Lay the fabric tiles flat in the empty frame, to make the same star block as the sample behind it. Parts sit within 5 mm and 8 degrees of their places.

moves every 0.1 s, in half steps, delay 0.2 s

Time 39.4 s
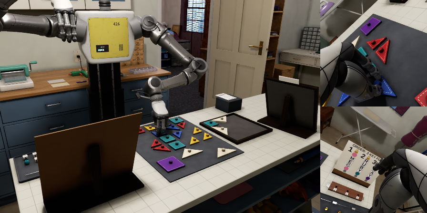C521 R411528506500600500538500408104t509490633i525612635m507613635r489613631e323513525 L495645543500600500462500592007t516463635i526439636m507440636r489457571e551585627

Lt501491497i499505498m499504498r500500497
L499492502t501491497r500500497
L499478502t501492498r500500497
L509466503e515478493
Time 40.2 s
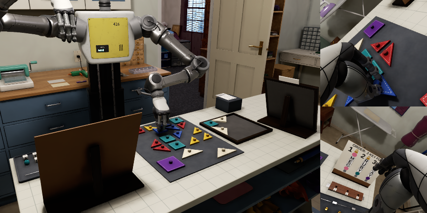C521 R411528506500600500538500408104t509490633i525612635m507613635r489613631e323514525 L497639544500600499462501592006t517462634i526438635m506441635r489456564e554582627

L599492543t500494498r500499500e550438574
L609496546e545434580
L611498547t500493498
L609498546t500492498i499505498m499503499r500500499
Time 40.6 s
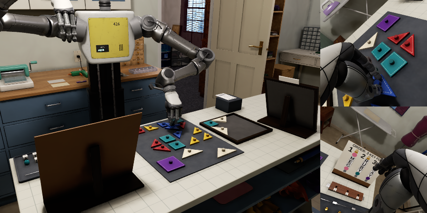C521 R412528506500600500538500408104t509490633i525612635m507613635r489613631e323513525 L515635551500600500462500592006t517462634i526438636m507440635r489455563e564571640

L609498546t500491497r500499498
L609500544t500491497e518432560
L609500544t500492498
L609500546t500492498
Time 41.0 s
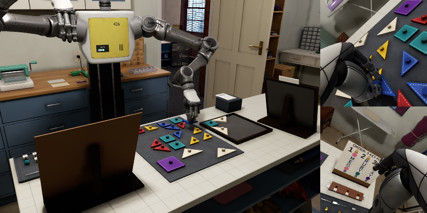C521 R412528506500600500538500408104t509490633i525612635m507613635r489613631e323514525 L539635561500600500462500592006t517462634i526438635m507441635r489454562e571556658

L609500546t500492498r500500499
L599502543t500492497
L586506538t500492497
L566508529t500492497
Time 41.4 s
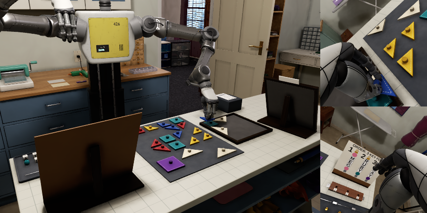C521 R412528506500600500538500408104t509490633i525612635m507613635r489613631e323514525 L563635570500600500462500592006t517461634i526438635m506441635r489454561e573543670

L543510518t500492498
L524508511t500492498
Lt500493498
Lt500495499r500500501
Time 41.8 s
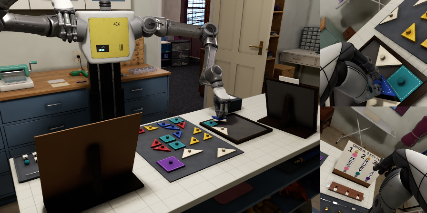C521 R412528506500600500538500408104t509490633i525612635m507613635r489613631e323514525 L578637576500600500462500592006t517461634i526438635m506441635r489454560e573539675

Lt499495499m500502500r500501502
Lt500494498i499504499m500502499
Lt500493498r500501502
L497500501t500494498
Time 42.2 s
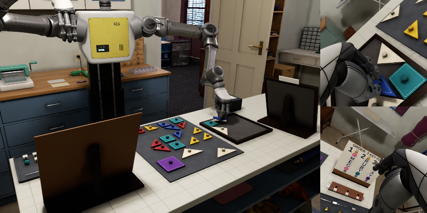C521 R412528506500600500538500408104t509490633i525612635m507613635r489613631e323513525 L579638577500600500462500592006t516462634i526438635m506441636r489454561e572539675

L496510501500498500500t499494498
L496522499500494500500t499494498
L496522499t499494498
L497518501t499494498
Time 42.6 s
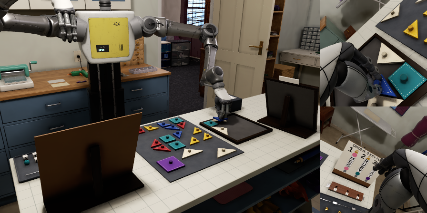C521 R412528506500600500538500408104t509490633i525612635m507613635r489613631e323513525 L579639577500600500461500592006t517462634i526438636m506441635r489455563e572540675

L494510504t499494498
L491506507t499494499
L492502505t499494499
L494502504t499494499e502500490
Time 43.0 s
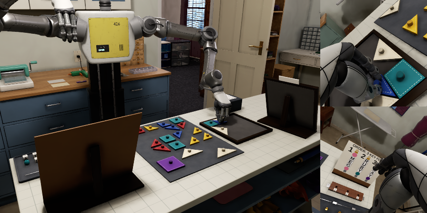C521 R412528506500600500538500408104t509490633i525612635m507613635r489613631e323513525 L579644577500600500459500591006t517462634i526438636m506441635r489455563e572545674

Lt499494498e503494492
Lt499494498i499505498
Lt499493498
Lt499493498r500499499
